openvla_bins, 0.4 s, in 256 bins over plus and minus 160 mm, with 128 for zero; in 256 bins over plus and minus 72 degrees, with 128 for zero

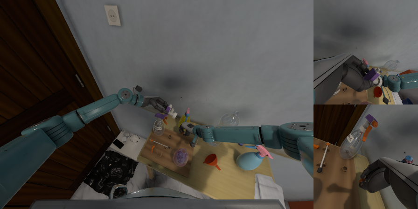R 183 196 719, -6 63 78, -46 -71 54, 7, tips 15 37 124, 24 60 125, 6 58 125. L 52 29 547, 79 60 -13, -42 37 -83, 17, tips 14 -28 125, 22 -60 125, 4 -60 126. Base. Head 0 46. Camera 743, 0 -70 -72

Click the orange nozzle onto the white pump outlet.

131 83 72 134 122 140 0 128 130 127 128 127 127 128 127 127 153 146 106 124 136 131 6 128 128 128 128 128 128 128 128 128 128 128 128 128 128
